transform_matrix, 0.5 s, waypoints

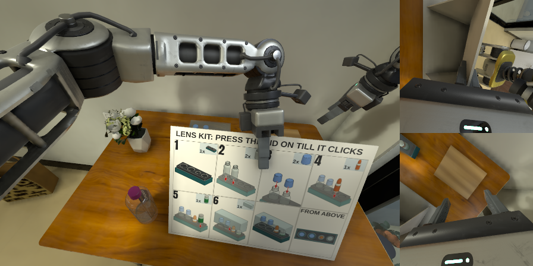R 555 -384 187, 25 24 -94, 71 -71 0, 80. L 335 -121 213, -50 -14 -86, -87 7 49, 3. Base. Camera 121 5 507, 71 4 -70, 6 -100 0
right matrix: 0.664 0.706 0.246 0.555 0.663 -0.708 0.241 -0.384 0.345 0.003 -0.939 0.187; gripper: 0.080
left matrix: 0.008 -0.866 -0.500 0.335 -0.988 0.070 -0.138 -0.121 0.155 0.495 -0.855 0.213; gripper: 0.003
base: 0.000 0.000 0.000

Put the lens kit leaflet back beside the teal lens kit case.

left matrix: 0.009 -0.864 -0.504 0.335 -0.988 0.068 -0.135 -0.120 0.151 0.499 -0.853 0.212; gripper: 0.038
